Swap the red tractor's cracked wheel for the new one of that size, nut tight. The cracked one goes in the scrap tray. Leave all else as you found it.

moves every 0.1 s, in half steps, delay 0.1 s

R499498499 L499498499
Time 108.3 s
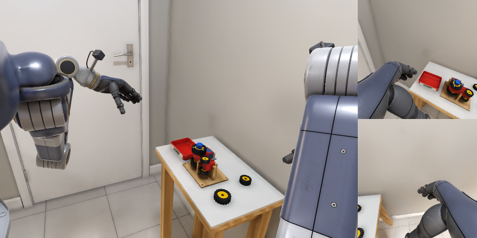C524 R572558339491587549599512498096t515488623i521606624m504606625r487607622l472604602e532570267 L465574442563576484469505405096t515512623i521394624m504394625r487393622l472396602e405611413

R499496499 L499496499
R499486499e500488500 L499486499e500488500
R497472497e500474500 L499472499e501474499
R497462497e500464500 L497462497e501464499
R497454497e501456501 L497454497e500456506
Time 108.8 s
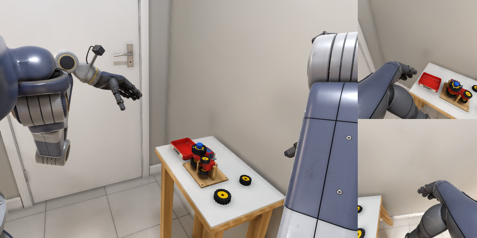C524 R572553340491587548599512498096t515488623i521606624m504606625r487607622l472604602e532567268 L465569442563576483469505405096t515512623i521394624m504394625r487393622l472396602e405608414

R499448499e503450503 L499446499e496450513
R499452499e501456501 L499452499e499454507
R499460499e500460500 L500460497e501460499
R500458497e500460500 L500456497e501458501
R498456496e500458500 L497454497e501458501
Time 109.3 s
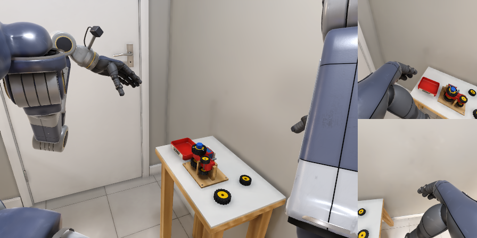C524 R572541340491587548599512498096t515488623i521606624m504606625r487607622l472604602e532554268 L465556442563576483469505405096t515512623i521394624m504394625r487393622l472396602e405595415

R497458497e500458500 L497458497e501460499
R499460499e500460500 L499460499e500462497
R499456499e500460500 L499458499e500458500
R499458499e500460500 L499458499e501460499
R499458499e500460500 L499458499e501460499
